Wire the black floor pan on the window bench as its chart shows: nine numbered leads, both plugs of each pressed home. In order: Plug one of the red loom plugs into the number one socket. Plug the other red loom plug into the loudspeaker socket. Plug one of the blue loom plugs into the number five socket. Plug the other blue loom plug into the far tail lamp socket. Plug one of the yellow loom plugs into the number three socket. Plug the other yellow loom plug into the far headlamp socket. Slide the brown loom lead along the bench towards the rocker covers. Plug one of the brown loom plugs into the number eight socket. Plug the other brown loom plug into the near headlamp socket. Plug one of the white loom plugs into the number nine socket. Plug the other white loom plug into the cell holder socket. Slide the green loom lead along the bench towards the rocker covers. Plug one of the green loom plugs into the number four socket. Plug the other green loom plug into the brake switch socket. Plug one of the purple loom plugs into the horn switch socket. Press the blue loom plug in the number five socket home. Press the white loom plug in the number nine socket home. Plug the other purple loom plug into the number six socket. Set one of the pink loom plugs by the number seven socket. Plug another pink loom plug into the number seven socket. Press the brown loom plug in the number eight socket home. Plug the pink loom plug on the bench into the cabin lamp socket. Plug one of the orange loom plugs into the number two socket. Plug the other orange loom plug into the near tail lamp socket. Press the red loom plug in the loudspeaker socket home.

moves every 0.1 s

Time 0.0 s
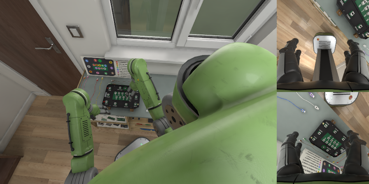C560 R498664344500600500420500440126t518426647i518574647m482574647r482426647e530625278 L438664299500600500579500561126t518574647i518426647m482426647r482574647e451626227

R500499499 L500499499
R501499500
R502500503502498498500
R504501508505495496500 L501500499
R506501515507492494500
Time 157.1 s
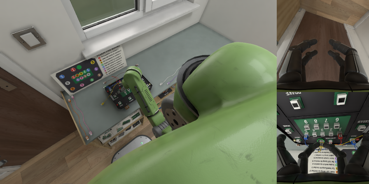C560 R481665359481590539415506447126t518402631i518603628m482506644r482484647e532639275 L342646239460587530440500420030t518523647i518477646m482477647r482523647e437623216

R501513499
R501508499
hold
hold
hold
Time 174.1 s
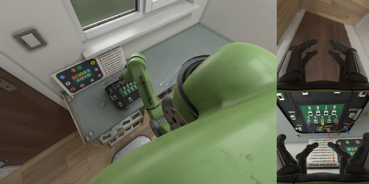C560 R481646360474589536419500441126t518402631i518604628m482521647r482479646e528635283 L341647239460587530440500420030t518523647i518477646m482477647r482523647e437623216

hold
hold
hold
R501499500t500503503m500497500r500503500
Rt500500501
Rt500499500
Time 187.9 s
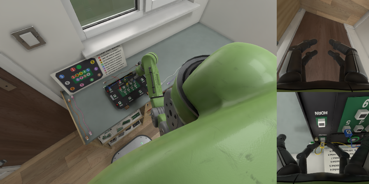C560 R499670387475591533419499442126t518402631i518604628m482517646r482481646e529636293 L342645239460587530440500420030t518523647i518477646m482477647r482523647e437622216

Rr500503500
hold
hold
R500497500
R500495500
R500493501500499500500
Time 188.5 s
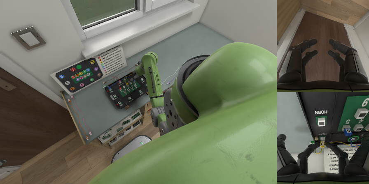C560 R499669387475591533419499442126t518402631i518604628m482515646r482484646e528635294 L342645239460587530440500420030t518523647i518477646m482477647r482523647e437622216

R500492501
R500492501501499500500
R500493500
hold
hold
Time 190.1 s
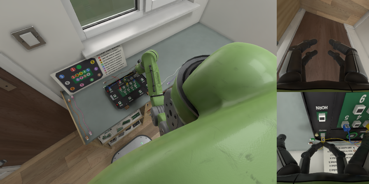C560 R499666387474591534420499441126t518402631i518604628m482508647r482493646e528635295 L342645239460587530440500420030t518523647i518477646m482477647r482523647e437622216

hold
hold
hold
R501501499
hold
R502502498
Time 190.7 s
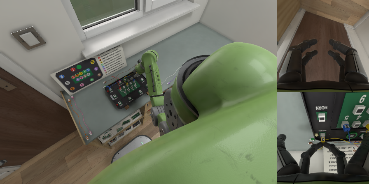C560 R499666387474590534420499441126t518402631i518604628m482508646r482493646e528635295 L342645239460587530440500420030t518523647i518477646m482477647r482523647e437622216

R502504498
R501505499m500498499r500502499
Rm500496498r500503498
Rm500495497r500504498
R501503499m500494496r500506497
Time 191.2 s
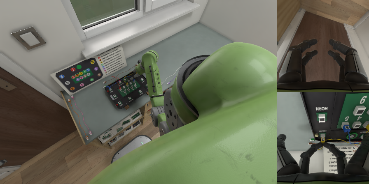C560 R499667387474590534420499441126t518402631i518604628m482508646r482492646e528635294 L342645239460587530440501420030t518523647i518477646m482477647r482523647e437622216

Rm500492496r500508497
Rm500491496r500509497
hold
hold
R501503498
R501504498500500500500
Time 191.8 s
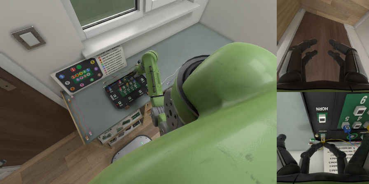C560 R499667387474590534420499441126t518402631i518604628m482508645r482492646e528635294 L342645239460587530440500420030t518523647i518477646m482477647r482523647e437622216

R501507498
R501509498
R501510498499500500500
R501509499
Rm500496500r500502500
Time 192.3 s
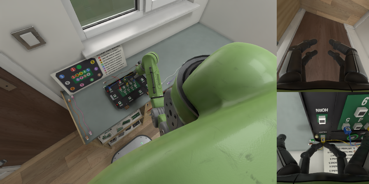C560 R499668388473590536420500441126t518402631i518604628m482508645r482493646e529636294 L342645239460587530440501420030t518523647i518477646m482477647r482523647e437622217

Rm500494500r500504499
Rm500492500r500505499
Rm500491499r500506499
Rm500490498r500508498
Rm500490497r500510497
hold
R501507500
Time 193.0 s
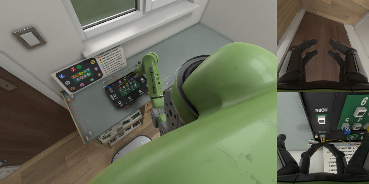C560 R499668388473589536420499440126t518402631i518603628m482507647r482492647e529636294 L342645240460587531440501420030t518523647i518477646m482477647r482523647e437622217

R501504500
R500501500
R500499500
R500498500m500499498r500502498
Rm500501498r500503497
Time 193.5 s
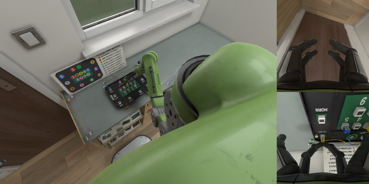C560 R499667387474590534420499441126t518402631i518603628m482507647r482492647e529635294 L342645239460587530440500420030t518523647i518477646m482477647r482523647e437622216

Rm500503498
Rm500502498r500504496
Rm500503500r500502497
Rm500511501r500492499
Rm500512501r500492498
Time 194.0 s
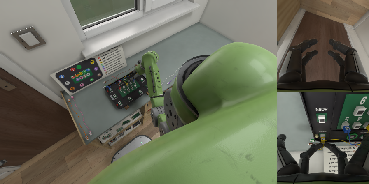C560 R499667387474590534420499441126t518402631i518603628m482512646r482492644e528635294 L342645239460587530440500420030t518523647i518477646m482477647r482523647e437622216

Rr500489501
Rr500490502
Rr500493503
hold
hold
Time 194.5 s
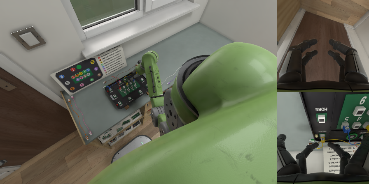C560 R499667387474590534420499441126t518402631i518603628m482522646r482479646e529635294 L342645239460587530440500420030t518523647i518477646m482477647r482523647e437622216

hold
hold
R500492499
R501481499
R501462499
R501448499
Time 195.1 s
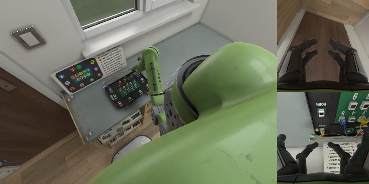C560 R499656387474590535419499441126t518402631i518603628m482522646r482479646e528633295 L342645239460587530440500420030t518523647i518477646m482477647r482523647e437622216

R501448500
R501459500
R501477500
R501491500
hold
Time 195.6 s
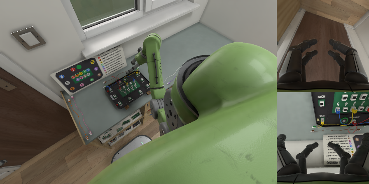C560 R499642387474590534419499441126t518402631i518603628m482522646r482479646e527627301 L342645239460587530440500420030t518523647i518477646m482477647r482523647e437622216

hold
hold
B500495500
B500486500
B499474500
B499464500
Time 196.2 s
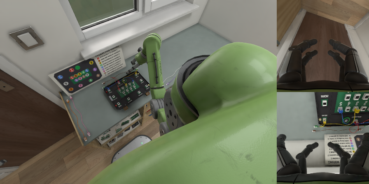C560 R500642387474590534420500441126t518402631i518603628m482522646r482479646e529627302 L342646240461587531440501420030t518523647i518477646m482477647r482523647e439622217

B499455501
B499448501
B499441501
B499436500
B499433501
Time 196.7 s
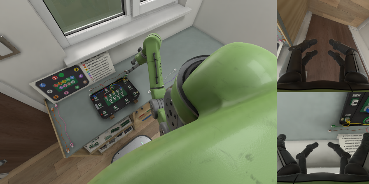C560 R499642387474590534420499441126t518402631i518603628m482522646r482479646e528627301 L342645239460587530440501420030t518523647i518477646m482477647r482523647e437622217

B499432501
B499432501
B498433500
B498437500
B499443501
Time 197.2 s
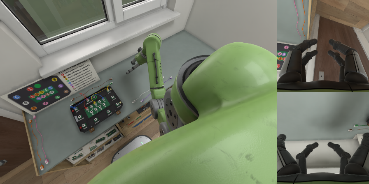C560 R499643386474590534420499441126t518402631i518603628m482522646r482479646e527627301 L341645239460587530440500420030t518523647i518477646m482477647r482523647e436622216

B500450501
B499458500
B499467500
B499478500
B500488500
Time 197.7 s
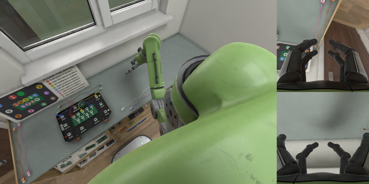C561 R498643386474590534420499441126t518402631i518603628m482522646r482479646e526627300 L341644239460587530440500420030t518523647i518477646m482477647r482523647e435622215

hold
hold
hold
hold
hold
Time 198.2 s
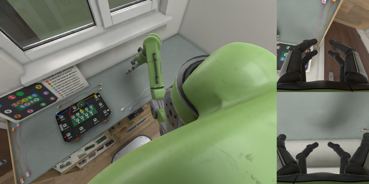C560 R499642387474590534420499441126t518402631i518603628m482522646r482479646e528627301 L342645239460587530440501420030t518523647i518477646m482477647r482523647e437622216

hold
hold
hold
Rt500503503i500495505m500501501r500498501
R498500498499503501500t500530515i500464518m500501500r500498500
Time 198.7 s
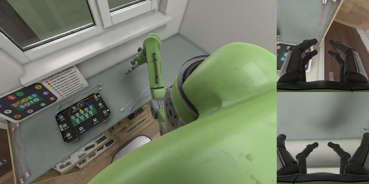C560 R499642387474590534420499441126t518402631i518603628m482522646r482478646e527627301 L342645239460587530440500420030t518523647i518477646m482477647r482523647e437622216

R495501497499506503500t500537515i500459518
R491503495498511505500t500533511
R487504493496516507500t500520503i500482503
R482505492495520509500t500514500i500487500
R479506491494523510500t500513500i500487500
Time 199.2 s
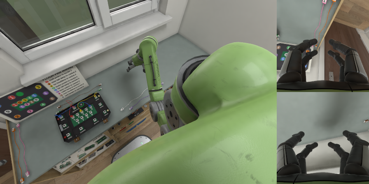C560 R493644384473590535409488460099t518445647i518560646m482523646r482477646e526627298 L342645239460587530440500420030t518523647i518477646m482477647r482523647e437622216

R477506491494524511500t500515500i500487500
R477506491494525512500t500514500i500487500
R478505491494524512500t500512500i500487500
R478505492494524512500t500512500i500487500
R477505492495524512500t500512500i500488500
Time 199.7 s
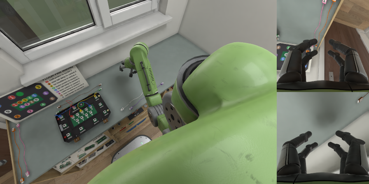C560 R481647380471588537406467505060t518465647i518540646m482523646r482477646e525628293 L342645239460587530440500420030t518523647i518477646m482477647r482523647e437622216

R477505492495524512500t500512500i500488500
R478504493494524513500t500505500i500488500
R478503493494524513500t500502500i500493500
R478502493494524513500t500508498i500490498m500489497r500512497
R478500493495523513500t500502500i500499500m500501500r500500501
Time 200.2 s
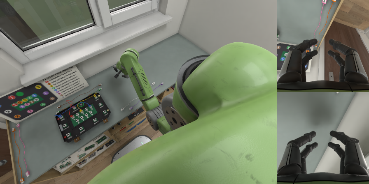C560 R469650377470586541426451547034t518476646i518526646m482521646r482478646e523628290 L342645239460587530440500420030t518523647i518477646m482477647r482523647e437622216

R478499494495523514500t500502500i500497500m500498500r500503500
R478499494494523514500t500498501m500506502r500494502
R479498494494523515500i500499501
R479498495494523515500r500497500
R479498495495523515500m500501500
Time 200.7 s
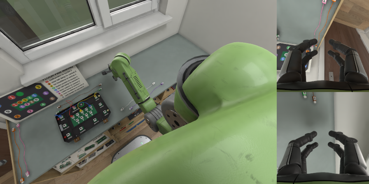C560 R457649374467582546466444576030t518477647i518523647m482523647r482477647e522628289 L342645239460587530440500420030t518523647i518477646m482477647r482523647e437622216

R479497494495522516500e495502498
R480497494494522516500e496503498
R481498495494521516500e496502498
R481499495494521517500e497501497
R481501494494521518500e499502497
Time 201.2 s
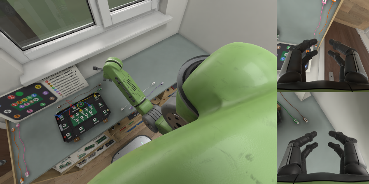C560 R446648372463578551513450586030t518477647i518523647m482523647r482477646e519628288 L342644239460587530440500420030t518523647i518477646m482477647r482523647e437622216

R481502494493520518500e498503497
R482504494493519518500
R482508494493519519500
R483512494493519519500
R483516493493518520500
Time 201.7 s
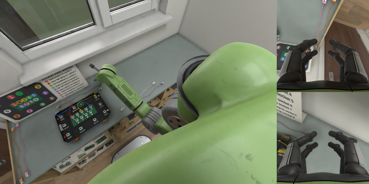C560 R436651369458572555556473578030t518477647i518523647m482523647r482477646e519629286 L342644239460587530440500420030t518523647i518477646m482477647r482523647e437622216

R483519493492517520500
R485523494493516518500
R487525495494513516500
R490525495495510513500
R494522496497507509500
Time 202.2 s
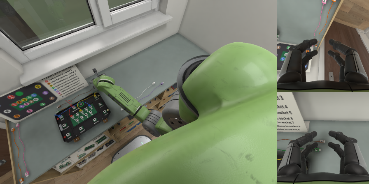C560 R428662366452566559579502562030t518477647i518523647m482523647r482477646e520632284 L342644239460587530440500420030t518523647i518477646m482477647r482523647e437622216

R498516498499504505500
R500511499
R501505500
hold
hold
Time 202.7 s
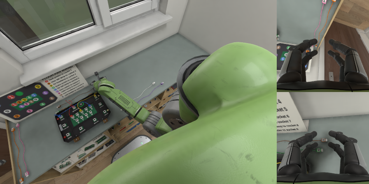C560 R427668366452564560581506559030t518477647i518523647m482523647r482477646e520634284 L342644239460587530440501420030t518523647i518477646m482477647r482523647e437622216

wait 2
R499501503
R497503506
R495507511499499500500
R495510513
R496510511
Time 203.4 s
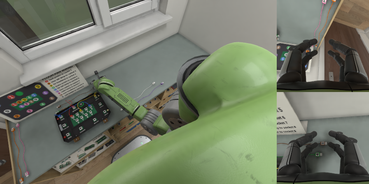C560 R425670370451565559580506560030t518477647i518523647m482523647r482477646e517633286 L342644239460587530440501420030t518523647i518477646m482477647r482523647e437622216

R498509505
R500507502
R501504500
R501503500
hold
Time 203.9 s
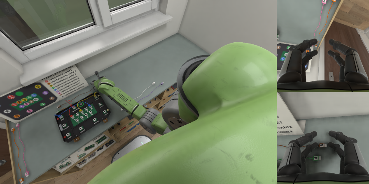C560 R424674371451564559580506560030t518477647i518523647m482523646r482477646e516634288 L342644239460587530440501420030t518523647i518477646m482477647r482523647e437622216

hold
Rr500510500
R501501499m500492502r500509501
Rr500509501
Rr500508500
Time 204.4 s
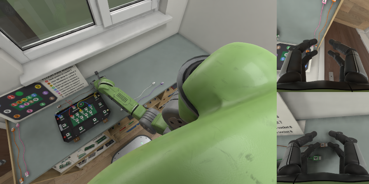C560 R424673371451564559580506560030t518477647i518523647m482520648r482484648e516634288 L342644239460587530440501420030t518523647i518477646m482477647r482523647e436622216

Rr500509499
Rr500513497
Rm500495499
R501503500
Rr500510497
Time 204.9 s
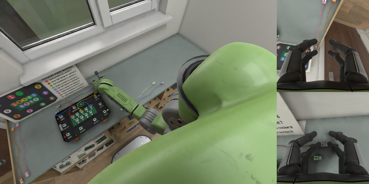C560 R424673371451564559580506560030t518477647i518523647m482521649r482487648e516634288 L342644239460587530440501420030t518523647i518477646m482477647r482523647e436622217

Rm500493498r500509497
hold
hold
R505503502m499494499
R510503505
R517502510m499494499
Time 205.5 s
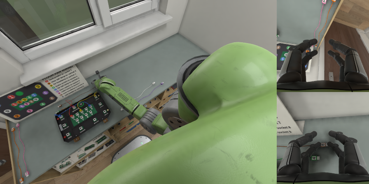C560 R426673373451564559580506560030t518477647i518523647m482520649r482487649e517634288 L342644239460587530440501420030t518523647i518477646m482477647r482523647e437622217

R522502513m499495499
R526502515m499495499
R527502516
R527501517
R527501517
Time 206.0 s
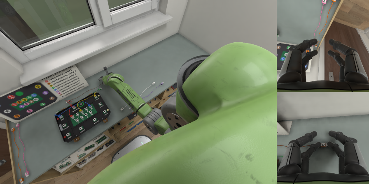C560 R438673381451565559580507560030t518477647i518523647m482521649r482487649e521634287 L342644239460587530440501420030t518523647i518477646m482477647r482523647e436622216

R527501517
R527501516
R527501516
R527501517
R527501517
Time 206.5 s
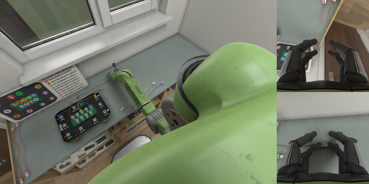C560 R451673390451564559580507560030t518477647i518523647m482521649r482487648e524634288 L342644239460587530440501420030t518523647i518477646m482477647r482523647e436622216

R527501517
R527501516
R527501516
R527501516
R526501517
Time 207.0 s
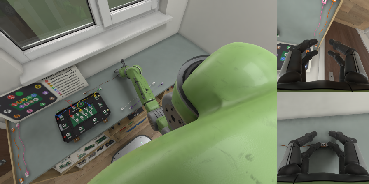C560 R464673398451564559580506560030t518477647i518523647m482521649r482487648e525634290 L342644239460587530440501420030t518523647i518477646m482477647r482523647e436622216

R526501517
R526501516
R527501516
R527501517
R526501517
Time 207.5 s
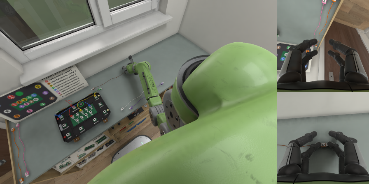C560 R477673407451564559580506560030t518477647i518523647m482521649r482487648e527633295 L342644239460587530440501420030t518523647i518477646m482477647r482523647e436622216

R526501516
R526501515
R525501515
R524502515
R523502515
